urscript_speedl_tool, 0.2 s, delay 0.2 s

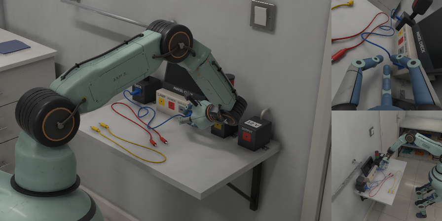R 78 831 1690, -52 47 71, 78 -6 62, 20, tips 0 -18 146, 16 9 147, -15 9 147. Base. Camera 1666, 0 43 90, 100 -1 0

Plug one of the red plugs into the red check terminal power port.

speedl(in_tool([0.007, -0.014, -0.031, 0.00, -0.24, -0.02]), a=5)
rq_move(220)
set_thumb([0.000, 0.000, 0.000])
set_index([0.000, 0.000, 0.000])
set_middle([0.000, 0.000, 0.000])
set_base([0.000, 0.000, 0.00])
